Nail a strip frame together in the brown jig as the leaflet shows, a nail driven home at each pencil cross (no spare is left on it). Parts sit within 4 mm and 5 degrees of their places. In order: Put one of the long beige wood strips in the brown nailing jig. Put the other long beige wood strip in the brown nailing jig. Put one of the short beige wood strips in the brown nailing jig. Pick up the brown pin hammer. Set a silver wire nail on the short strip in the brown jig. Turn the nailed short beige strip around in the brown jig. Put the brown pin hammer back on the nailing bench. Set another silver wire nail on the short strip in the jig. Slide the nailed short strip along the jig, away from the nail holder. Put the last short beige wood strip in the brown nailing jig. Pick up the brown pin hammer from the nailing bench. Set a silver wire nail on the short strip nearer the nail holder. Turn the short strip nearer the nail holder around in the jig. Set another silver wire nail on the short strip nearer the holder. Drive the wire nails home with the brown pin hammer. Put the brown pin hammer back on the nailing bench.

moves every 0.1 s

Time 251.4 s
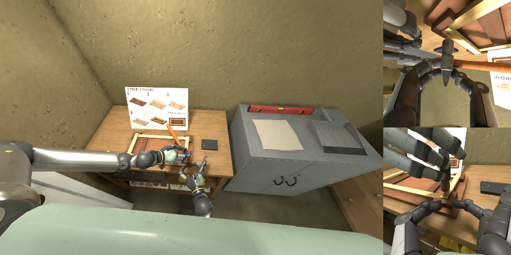C552 R500672320469517593595500532015t500483629i523603629m500516630r477602629e585633222 L494657333569553549440504580014t500514644i523481646m500482645r477461650e380579284 E505552

L516435508r500504499
L502500500r500504498e502500502
L483573486e508529493
L494521493e501509496
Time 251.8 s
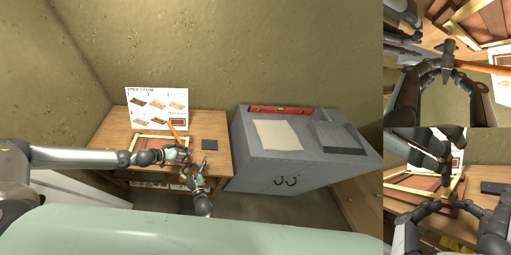C552 R500672320469517593595500532015t500483629i523603629m500516630r477602629e584633222 L494657333569554549440504580014t500513644i523482645m500482645r477466648e380579284 E505552

L516431508r500503499e495471509
L511466506e499487506
L486560489e506524494
L486553488e504522493
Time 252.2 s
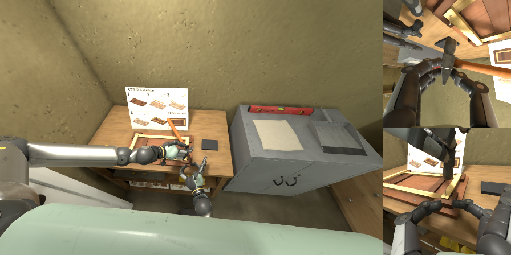C552 R500673320469517593595500532015t500483629i523603629m500516630r477602629e584633222 L495656334568555548440504580013t500513644i523483645m500482645r477468647e380578285 E505552

L510454505e496482505
L520426510
L515451507
L505487499
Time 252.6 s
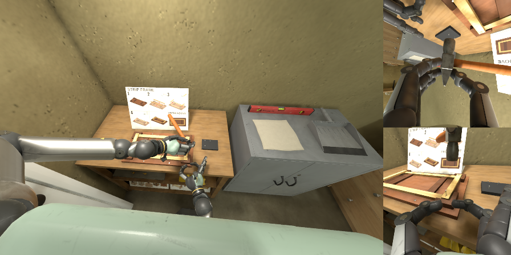C552 R500672320469517593595500532015t500483629i523603629m500516630r477602629e585633221 L499638336568555549440504580014t500513644i523482645m500482645r477469647e379571287 E505552

hold
hold
hold
R504496500499496500500t500498500m500503500 L490496501501500499500
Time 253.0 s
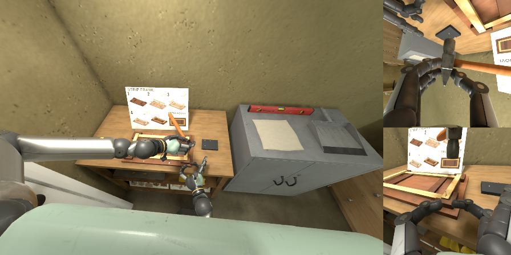C552 R500672320469517593595500532015t500483629i523603629m500516630r477602629e585633222 L499638336568555549440504580014t500513644i523482645m500482645r477469647e379571287 E505552

R508493502497491499500t500494500m500506500 L478495504
R510491506495487498500t500492500m500508500 L465493506501499498500
R511490508494484497500m500506500 L458492507
R512489510495482496500t500496500 L452492508500499498500
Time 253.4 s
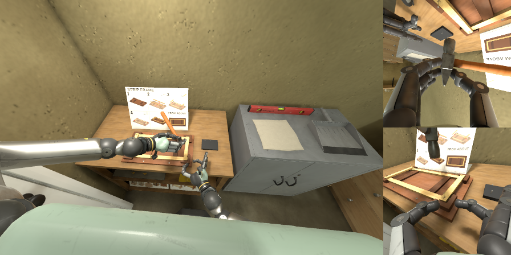C552 R503669322454524585588500548028t500477629i523603629m500522630r477602629e600628228 L485636338569553550439505579013t500513644i523482645m500482645r477469647e371566276 E505552

R512489510495482496500 L452491509500499497500
R512489510496482495500 L454492509501498497500
R511490509497481495500e534471533 L458493508501498498500
R510491509497481494500 L467494505501499498500
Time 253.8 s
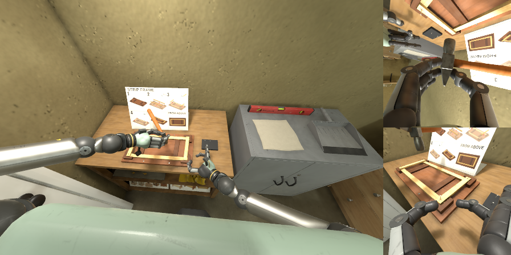C552 R507665326435533569572497569031t500475629i523603629m500524631r477602629e616617240 L465633343570550551438507578014t500513644i523482645m500482645r477469647e364559262 E505552

R510492510498481493500 L476495504
R509492510499482493500 L489497501
R509492510500482493500 L497498500
R508493509501482492500
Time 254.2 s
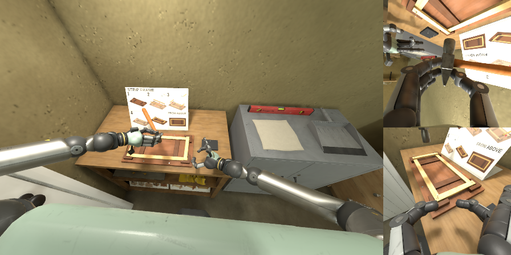C552 R511662330423541549550492586031t500475629i523603629m500524631r477602629e624607252 L459632344571548552438508578013t500513644i523482645m500482645r477469647e363557258 E505552

R508493509502482491500
R507493508502483491500
R506493508502483491500
R505494508503484490500
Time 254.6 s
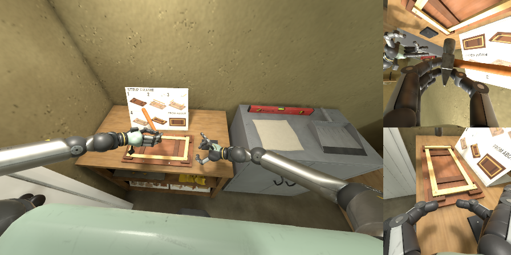C552 R513660334419551530525483595031t500475629i523603629m500524631r477602629e625599263 L459632344571548552438507578013t500513644i523482645m500482645r477469647e363557258 E505552

R504494508504484490500
R504494508505484489500
R504494508505485489500
R503495507505486489500e490482529
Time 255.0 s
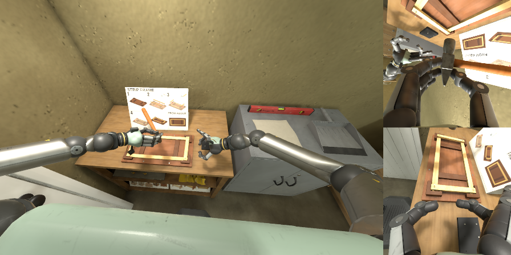C552 R515658337423562516500475597031t500475629i523603629m500524631r477602629e623593274 L459632344571548552438507578013t500513644i523482645m500482645r477469647e363557258 E505552

R504496507505485489500
R503495507506486488500
R502496507506486488500
R501496506506486488500
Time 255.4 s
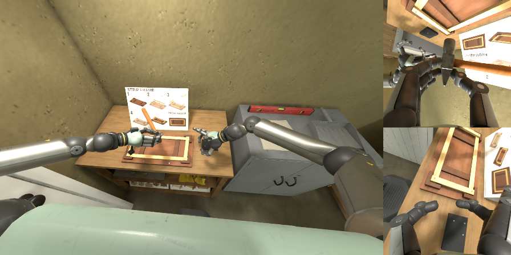C552 R516657340432573507475469591031t500475629i523603629m500524631r477602629e618586285 L459632344570548552438507578013t500513644i523482645m500482645r477469647e363557258 E505552

R501496506506487488500
R502497507507487488500
R501498506507486488500
R500497505507487487500
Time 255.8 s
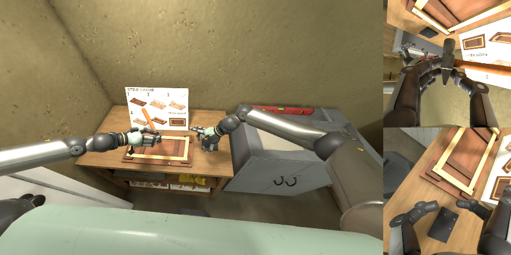C552 R517656343445584502451467581031t500475629i523603629m500524631r477602629e611580294 L459632343571548552438507578013t500513644i523482645m500482645r477469647e363557258 E505552

R499497505506487487500
R499498506506487488500
R498499506506487488500
R497500505506486488500
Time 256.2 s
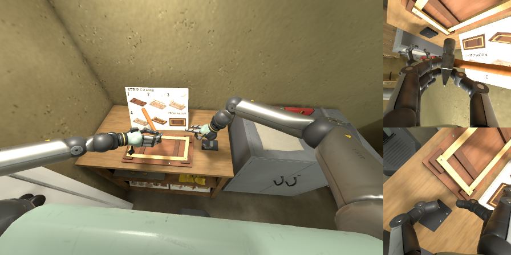C552 R516656346461592501431471566031t500475629i523603629m500524631r477602629e602574302 L459632343571548552438507578013t500513644i523482645m500482645r477469647e363557258 E505552

R496500505506486488500
R496501504505486488500
R495502504504485488500
R493503504503484489500e463486515
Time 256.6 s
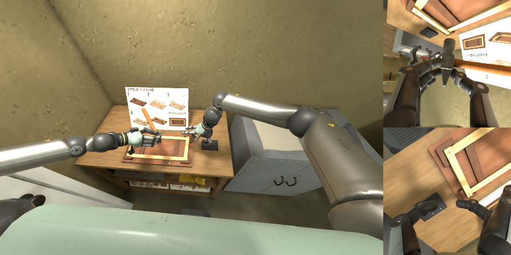C552 R515657349478598501414480547031t500475629i523603629m500524631r477602629e590568308 L459632343571548552438507578013t500513644i523482645m500482645r477469647e363557258 E505552

R491504504503484489500
R488505503503484490500
R484508501502484491500
R477513499501484492500
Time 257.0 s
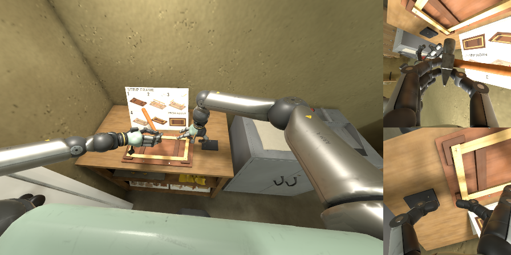C552 R510660350493600501403493524031t500475629i523603629m500524631r477602629e573564312 L459632343571548552438507578013t500513644i523482645m500482645r477469647e363557258 E505552

R471516497500484493500
R471515495500489495500
R478511495501495498500
R488507496501498500500
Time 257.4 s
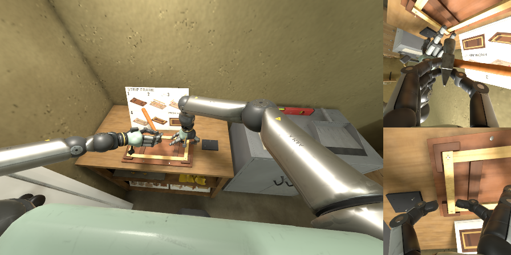C552 R498667349500600500400500508031t500475629i523603629m500524631r477602629e556567312 L459632343571548552438508578013t500513644i523482645m500482645r477469647e364557258 E505552

R498501498
hold
hold
R501509498500500500500
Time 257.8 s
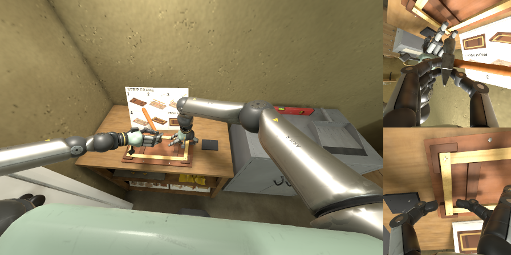C552 R497667349500600500400500507031t500475629i523603629m500524631r477602629e554567312 L459632343571548552438507578013t500513644i523482645m500482645r477469647e363557258 E505552

R500519498
R500523497
R501522498500500500500
R502518498
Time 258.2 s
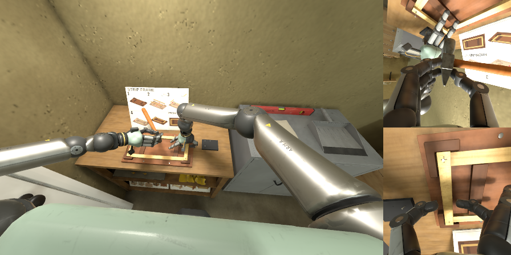C552 R497677349500600500400500507031t500475629i523603629m500524631r477602629e551573310 L459632343571548552438507578013t500513644i523482645m500482645r477469647e363557258 E505552

R501512499
R501506498
R501501498
hold
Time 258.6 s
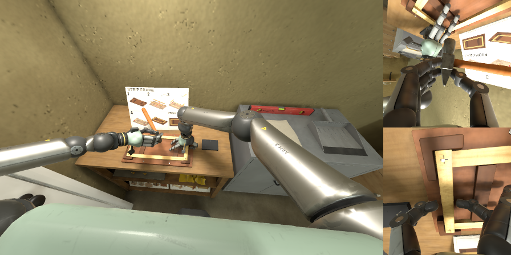C552 R497680349500600500400500507031t500475629i523603629m500524631r477602629e550575309 L459632343571548552438507578013t500513644i523482645m500482645r477469647e363557258 E505552

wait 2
Rt500503500m500498500r500501500
Rt500506500m500495500
hold
Rm500495500
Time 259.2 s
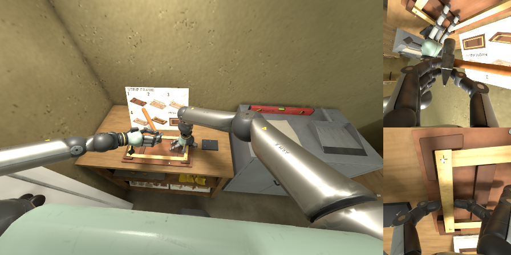C552 R497680349500600500400500507022t500479629i523603629m500520631r477603629e550575309 L459632343571548552438507578013t500513644i523482645m500482645r477469647e363557258 E505552

Rm500495500
Rt500502500m500495500
Rt500503500m500495500
Rt500500499i500499501m500497498
Rt500503497i500497503m500493495r500497502
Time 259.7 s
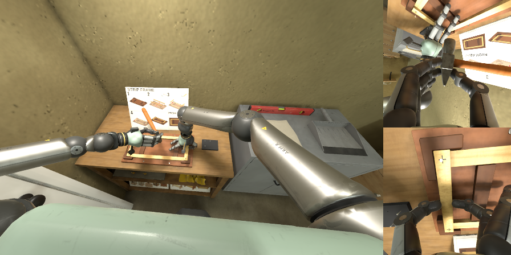C552 R497680349500600500400500507018t500481629i523603629m500516631r477603629e550575309 L459632343571548552438507578013t500513644i523482645m500482645r477469647e363557258 E505552

Rt500506495i500494505m500488492r500494505
Rt500507496i500493506m500488494r500494505
Rt500508496i500493505m500487494r500494505
Rt500508497i500494505r500494505
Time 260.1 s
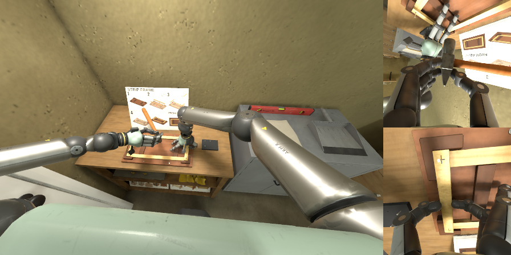C552 R497680349500600500400500507016t500481628i523596635m500515630r477597634e550575309 L459632343571548552438507578013t500513644i523482645m500482645r477469647e363557258 E505552

Ri500493505r500493505
Ri500493504r500493505
R501498499
R501492499i500495503r500495503
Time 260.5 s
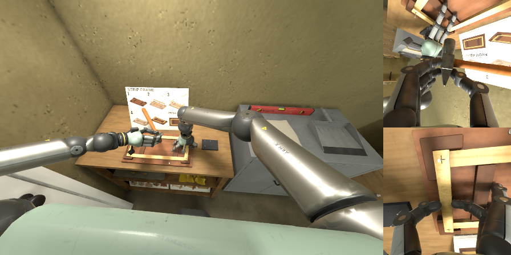C552 R497680349500600500400500507016t500481628i523588640m500515630r477589640e550575309 L459632343571548552438507578013t500513644i523482645m500482645r477469647e363557258 E505552

R501485498t500508496i500493504r500497502
R501481498
R501482498500499500500m500487493r500498501
R501487499500492500500i500496502r500499500
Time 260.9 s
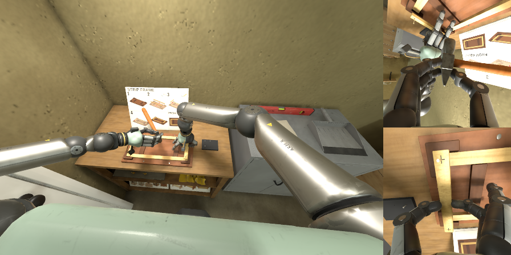C552 R497673349500600500400500507016t500481628i523582643m500515630r477586642e552571311 L459632343571548552438507578013t500513644i523482645m500482645r477469647e363557258 E505552

R501495499500484500500
R501499499500474500500r500498501e492490502
R501499499500464500500i500498501r500496502
R501498499500455500500
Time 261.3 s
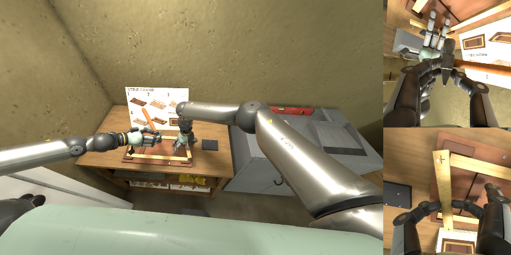C552 R497672349500600500405500470016t500481628i523579645m500515630r477584643e551567311 L459632343571548552438507578013t500513644i523482645m500482645r477469647e363557258 E505552

R501499498500449500500
R501499498500446500500r500497501
R501499498500445500500
R501498499500445500500
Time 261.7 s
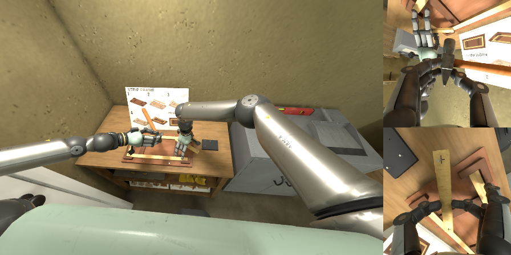C552 R497672349500600500454500411016t500481628i523579645m500515630r477580644e549561312 L459632343571548552438507578013t500513644i523482645m500482645r477469647e363557258 E505552

R502498499500445500500r500498501e496497500
R501499498500446500500e499502499
R501500499500445500500e498505499
R501499499500446500500e497501499
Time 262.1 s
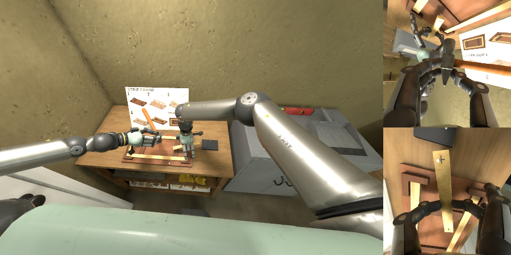C552 R497672349500600500534500406016t500481628i523579645m500515630r477578645e549560312 L459632343571548552438507578013t500513644i523482645m500482645r477469647e363557258 E505552

R501499498500446500500e497499499
R501498498500448500500e498499499
R501499498500452500500e499503499
R501499499500461500500
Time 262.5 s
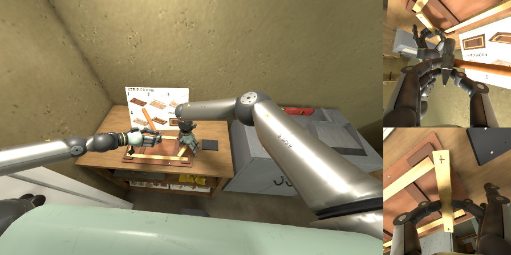C552 R497672349500600500590500456016t500481628i523579645m500515630r477578645e549560312 L459632343571548552438507578013t500513644i523482645m500482645r477469647e363557258 E505552

R501499499500469500500e497502499
R501499499500478500500
R502500499500486500500e499505499
R502504499500492501500
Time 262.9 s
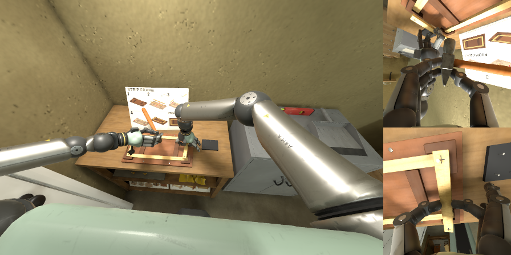C552 R497672349500600500599500490016t500481628i523579645m500515630r477578645e549560312 L459632343571548552438507578013t500513644i523482645m500482645r477469647e363557258 E505552

R503509500499497501500
R504510501499499501500
R503508500
R503504499
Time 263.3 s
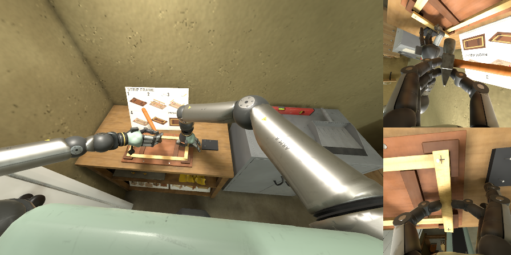C552 R498676349499600499600501493016t500481628i523579645m500515630r477578645e548563312 L459632343571548552438507578013t500513644i523482645m500482645r477469647e363557258 E505552

hold
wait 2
R501499499
hold
R499501498
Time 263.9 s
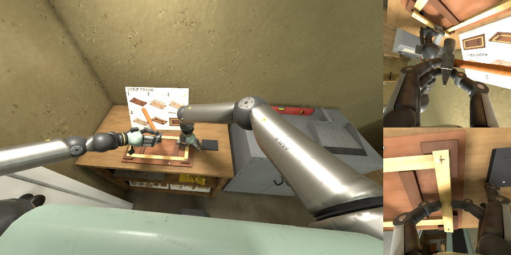C552 R498677349499600499600501493016t500481628i523579645m500515630r477578645e548563312 L459632343571548552438507578013t500513644i523482645m500482645r477469647e363557258 E505552

R497502497501500500500
R498501497
R500500498501500500500
hold
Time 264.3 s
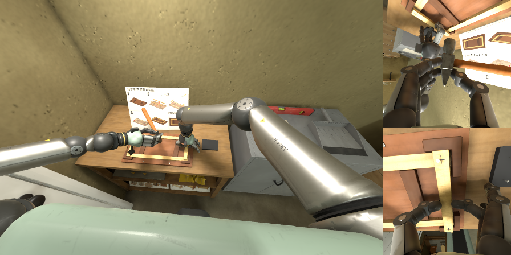C552 R497678349499600500600501493016t500481628i523579645m500515630r477578645e548564311 L459632343571548552438507578013t500513644i523482645m500482645r477469647e363557258 E505552

hold
R502500499
R502502498501501500500
R502504498
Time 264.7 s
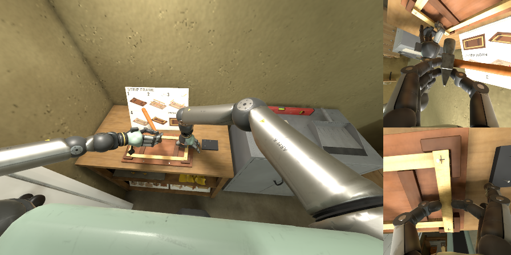C552 R497679349499600500600501492016t500481628i523579645m500515630r477578645e548564311 L459632343571548552438507578013t500513644i523482645m500482645r477469647e363557258 E505552

R501505498
R501503499
hold
hold
Rt500504498m500493497
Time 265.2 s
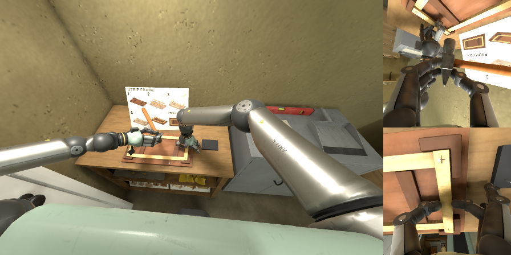C552 R497680349499600501600501492016t500481628i523579645m500515630r477578645e547566311 L459632343571548552438507578013t500513644i523482645m500482645r477469647e363557258 E505552

Rt500500501m500499500
Rt500499500m500501500
hold
Rt500498500m500501500
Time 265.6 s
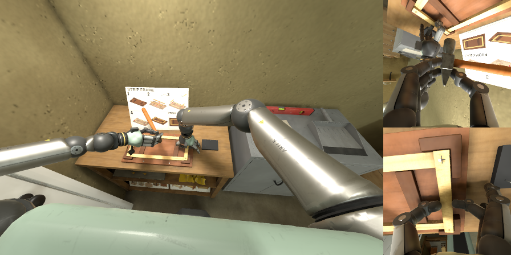C552 R497680349499600501600501492018t500481628i523579645m500516631r477578645e547566311 L459632343571548552438507578013t500513644i523482645m500482645r477469647e363557258 E505552

Rt500498500m500501500
Rt500494500i500502499m500505499r500502499
Rt500489502i500512493m500511500r500513493
Rt500489502i500517490m500512500r500517490
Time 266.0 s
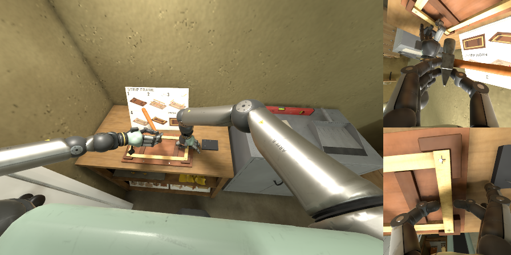C552 R497680349499600501600501492027t500476628i523581644m500521630r477580644e547566311 L459632343571548552438507578013t500513644i523482645m500482645r477469647e363557258 E505552

Rt500493501i500518488r500517489
Rt500497501i500513491m500504500r500513491
Rt500499500i500508493r500510493
Ri500505496r500506495
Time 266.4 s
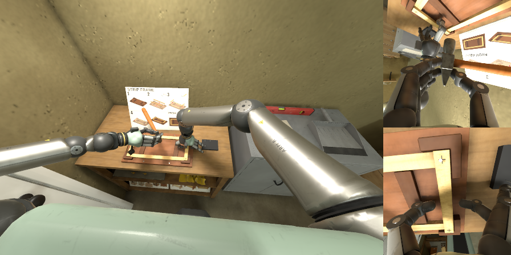C552 R497680349499600501600501492042t500469629i523599632m500529631r477600632e547566311 L459632343571548552438507578013t500513644i523482645m500482645r477469647e363557258 E505552

Ri500503497
Rr500502498
Rr500504496
Ri500503497r500504496
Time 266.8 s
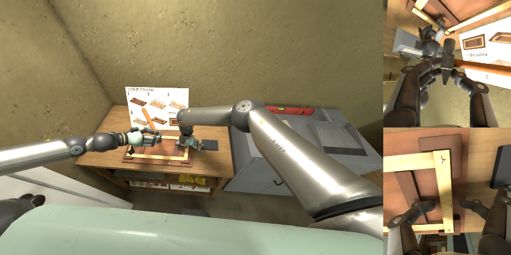C552 R497680349499600501600501492042t500469629i523599632m500529631r477600632e547566311 L459632343571548552438507578013t500513644i523482645m500482645r477469647e363557258 E505552

Ri500504496
Ri500504496
R501493498t500505500i500503497m500496500r500503497
R501483498t500502499m500499499
R508474496t500505498i500502498m500494498r500502498e516486505
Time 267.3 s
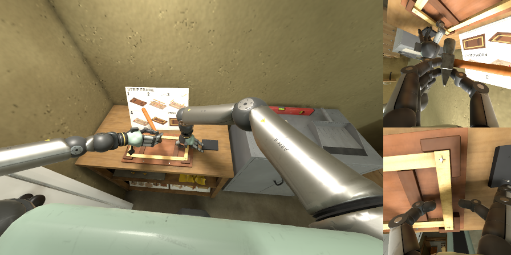C552 R498677349499600501600501492038t500471629i523599632m500527631r477599632e549563312 L459632343571548552438507578013t500513644i523482645m500482645r477469647e363557258 E505552

R520470491t500502500i500504497m500498500r500504497
R531470486t500501500m500497500
R537472483t500504499i500501499m500493498r500501499
R539472482t500501500i500502498m500499501r500502498
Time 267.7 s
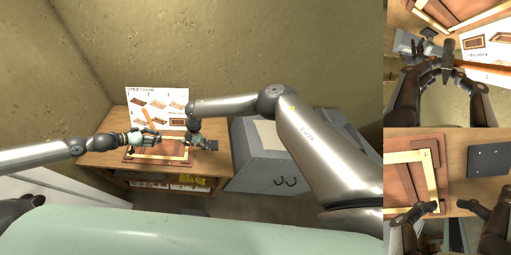C552 R509665344499600501600501492032t500473629i523601630m500523630r477601630e566554314 L459632343571548552438507578013t500513644i523482645m500482645r477469647e363557258 E505552

R540472482t500502499i500500499m500497499r500500499
R539473482t500500501i500502498m500503502r500502498
R536475483m500502501
R531478486499500500500
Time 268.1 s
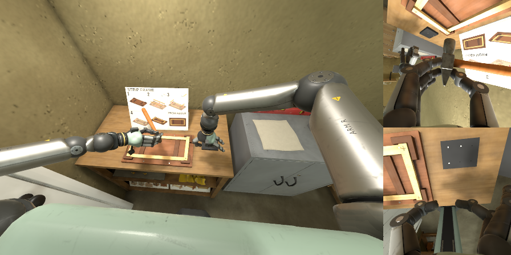C552 R525654337499600502600501492030t500475629i523602629m500523630r477602629e585545312 L459632343571548552438507578013t500513644i523482645m500482645r477469647e363557258 E505552

R525483489
R515490493
R506496496
hold
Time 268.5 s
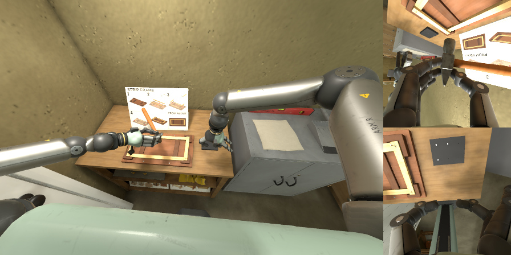C552 R531649334499600501600501492031t500475629i523603629m500524631r477603629e592541310 L459632344571548552438507578013t500513644i523482645m500482645r477469647e363557258 E505552

R501499499
hold
hold
hold
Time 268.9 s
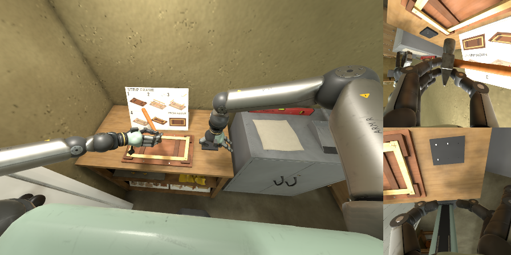C552 R532649334499600501600501492031t500475629i523603629m500524631r477603629e592541310 L459632343571548552438507578013t500513644i523482645m500482645r477469647e363557258 E505552

hold
R498500498500502501500
R495501498499505503500
R493502497499508504500
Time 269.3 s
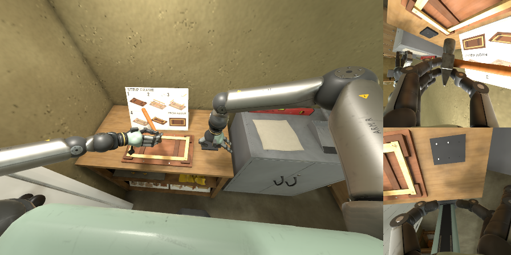C552 R530649334497600500599503489031t500475629i523603629m500524631r477603629e593542310 L459632343571548552438507578013t500513644i523482645m500482645r477469647e363557258 E505552

R491503497499510504500
R488503496498513505500
R485504496497515506500e501509501
R483504496497518507500e502511501
